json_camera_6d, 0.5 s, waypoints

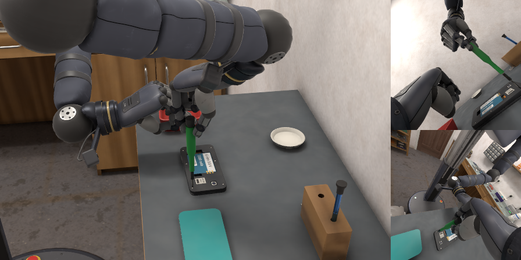R -8 -3 848, -5 81 59, -81 -38 45, 1, tips 12 36 123, 16 59 126, 6 45 62, -10 43 56, -21 39 53. L -9 -19 978, 85 28 45, -50 69 52, 0, tips 21 -44 81, 17 -48 124, 6 -44 74, -10 -40 66, -23 -38 60. Base. Camera 1489, -1 -83 -56
{"right": {"position": [-0.008, -0.003, 0.848], "rotation": [-0.586, 0.451, -0.673, -0.809, -0.380, 0.449], "gripper": 0.001, "thumb": [0.012, 0.036, 0.123], "index": [0.016, 0.059, 0.126], "middle": [0.006, 0.045, 0.062], "ring": [-0.010, 0.043, 0.056], "little": [-0.021, 0.039, 0.053]}, "left": {"position": [-0.009, -0.019, 0.978], "rotation": [0.161, 0.666, -0.728, -0.502, 0.690, 0.521], "gripper": 0.000, "thumb": [0.021, -0.044, 0.081], "index": [0.017, -0.048, 0.124], "middle": [0.006, -0.044, 0.074], "ring": [-0.010, -0.040, 0.066], "little": [-0.023, -0.038, 0.060]}, "base": [0.000, 0.000, 0.000]}

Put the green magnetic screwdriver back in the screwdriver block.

{"right": {"position": [-0.008, 0.000, 0.850], "rotation": [-0.636, 0.425, -0.644, -0.770, -0.405, 0.493], "gripper": 0.000, "thumb": [0.019, 0.057, 0.115], "index": [0.020, 0.036, 0.116], "middle": [0.006, 0.045, 0.062], "ring": [-0.011, 0.043, 0.056], "little": [-0.021, 0.039, 0.054]}, "left": {"position": [-0.008, -0.019, 0.978], "rotation": [0.161, 0.667, -0.728, -0.503, 0.690, 0.521], "gripper": 0.000, "thumb": [0.021, -0.044, 0.081], "index": [0.017, -0.048, 0.125], "middle": [0.006, -0.044, 0.075], "ring": [-0.010, -0.040, 0.066], "little": [-0.023, -0.038, 0.060]}, "base": [0.000, 0.000, 0.000]}
